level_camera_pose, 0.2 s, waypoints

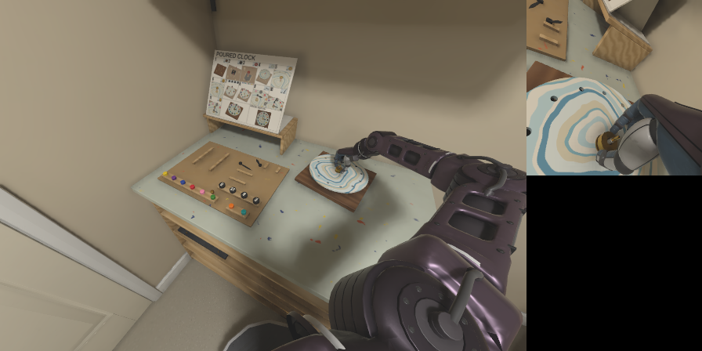R 307 468 535, 0 100 -1, -36 0 93, 16, tips 14 20 104, 12 58 106, 6 38 58, -9 35 52, -18 34 47. Base. Head -34 44. Camera 530, 0 69 72, 100 0 0
R577617384500600499464500593016t500500500i500500500m500500500r500500500l500500500 B500500500 E500500

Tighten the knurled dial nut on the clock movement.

Rt489501500i511499500m500500499
